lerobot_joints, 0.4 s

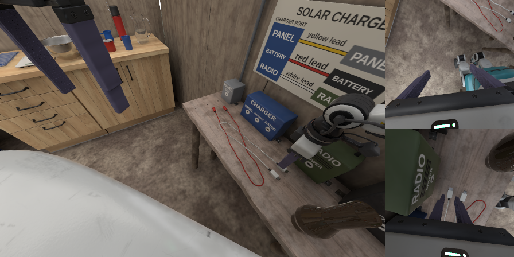R joints 103 39 -116 101 -87 71 0, 479 -198 50, 5 -3 -100, -86 50 -6, 31. L joints 11 129 31 122 -34 99 -136, 248 278 359, 0 0 -100, 0 -100 0, 128. Torso joints 327. Base. Camera 141 31 493, 60 26 -76, 40 -92 0
{"right_j1.pos": 103.3, "right_j2.pos": 38.8, "right_j3.pos": -115.7, "right_j4.pos": 100.7, "right_j5.pos": -86.5, "right_j6.pos": 71.4, "right_j7.pos": -0.3, "right_grip.pos": 24, "left_j1.pos": 11.0, "left_j2.pos": 129.3, "left_j3.pos": 31.3, "left_j4.pos": 121.5, "left_j5.pos": -33.8, "left_j6.pos": 98.5, "left_j7.pos": -136.1, "left_grip.pos": 100, "t1.pos": 327.5, "forward.pos": 0.0, "left.pos": 0.0, "turn_left.pos": 0.0}

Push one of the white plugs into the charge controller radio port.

{"right_j1.pos": 102.9, "right_j2.pos": 38.8, "right_j3.pos": -116.0, "right_j4.pos": 100.8, "right_j5.pos": -87.4, "right_j6.pos": 70.8, "right_j7.pos": 0.7, "right_grip.pos": 24, "left_j1.pos": 10.9, "left_j2.pos": 129.4, "left_j3.pos": 31.3, "left_j4.pos": 121.5, "left_j5.pos": -33.8, "left_j6.pos": 98.5, "left_j7.pos": -136.1, "left_grip.pos": 100, "t1.pos": 327.5, "forward.pos": -0.1, "left.pos": 0.0, "turn_left.pos": 0.0}
